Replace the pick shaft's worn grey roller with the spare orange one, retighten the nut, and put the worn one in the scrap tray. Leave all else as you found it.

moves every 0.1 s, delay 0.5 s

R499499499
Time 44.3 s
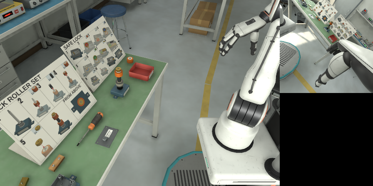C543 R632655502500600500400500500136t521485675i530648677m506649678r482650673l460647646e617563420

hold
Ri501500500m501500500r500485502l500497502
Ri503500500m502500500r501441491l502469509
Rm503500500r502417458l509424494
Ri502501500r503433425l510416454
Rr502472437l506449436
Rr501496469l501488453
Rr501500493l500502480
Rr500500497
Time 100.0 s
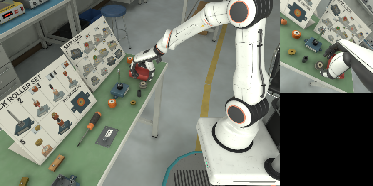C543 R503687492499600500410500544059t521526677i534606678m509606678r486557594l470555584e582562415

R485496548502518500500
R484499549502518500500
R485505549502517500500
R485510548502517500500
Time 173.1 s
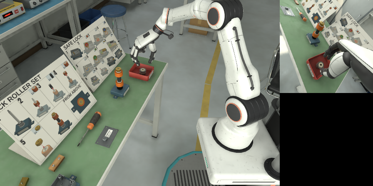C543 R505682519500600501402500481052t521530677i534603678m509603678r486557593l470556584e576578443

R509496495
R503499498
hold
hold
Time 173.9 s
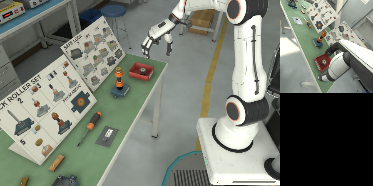C543 R524664511499600500402499481099t521506677i534627678m509626678r486557594l470556584e587567429

hold
hold
hold
hold
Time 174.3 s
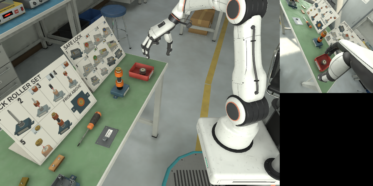C543 R524664511500600500402500481099t521506677i534627678m509626678r486557594l470556584e586567430

hold
hold
hold
hold
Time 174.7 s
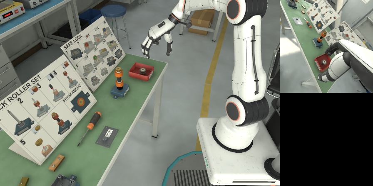C543 R524664511500600500402500481099t521506677i534627678m509626678r486557594l470556584e586567430

done
